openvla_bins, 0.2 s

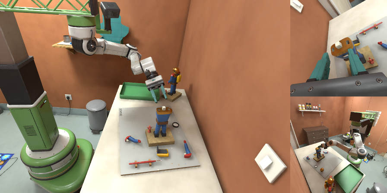R 84 13 822, 30 89 -34, -93 35 11, 45. Base. Camera 699, 6 -84 -53

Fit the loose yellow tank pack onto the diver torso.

122 129 124 147 145 113 123 128 128 128
